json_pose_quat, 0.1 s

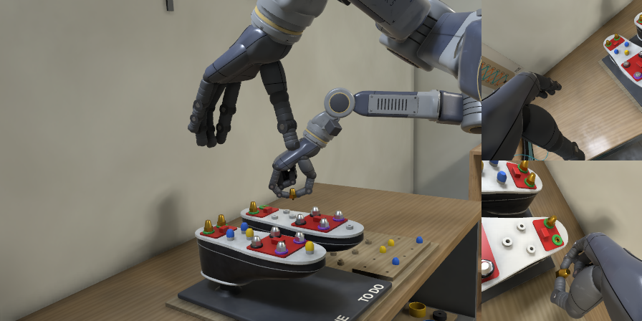R 630 -157 158, 0 -1 -100, 80 60 -1, 4, tips 18 33 106, 18 59 108, 6 45 63, -10 43 56, -22 41 51. L 393 265 380, 0 0 -100, -100 0 0, 96, tips 15 12 123, 21 -106 124, 4 -106 125, -13 -107 122, -28 -104 102. Base. Camera 2 747 482, 64 -74 -20, -77 -64 -6
{"right": {"position": [0.630, -0.157, 0.158], "rotation": [0.001, -0.445, -0.896, 0.004], "gripper": 0.004, "thumb": [0.018, 0.033, 0.106], "index": [0.018, 0.059, 0.108], "middle": [0.006, 0.045, 0.063], "ring": [-0.010, 0.043, 0.056], "little": [-0.022, 0.041, 0.051]}, "left": {"position": [0.393, 0.265, 0.380], "rotation": [0.000, -0.707, 0.707, 0.002], "gripper": 0.096, "thumb": [0.015, 0.012, 0.123], "index": [0.021, -0.106, 0.124], "middle": [0.004, -0.106, 0.125], "ring": [-0.013, -0.107, 0.122], "little": [-0.028, -0.104, 0.102]}, "base": [0.000, 0.000, 0.000]}

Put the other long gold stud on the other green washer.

{"right": {"position": [0.656, -0.117, 0.166], "rotation": [0.000, -0.363, -0.932, 0.001], "gripper": 0.000, "thumb": [0.018, 0.039, 0.103], "index": [0.020, 0.051, 0.104], "middle": [0.007, 0.045, 0.063], "ring": [-0.011, 0.042, 0.057], "little": [-0.021, 0.041, 0.052]}, "left": {"position": [0.393, 0.266, 0.380], "rotation": [0.000, -0.707, 0.707, 0.001]}}
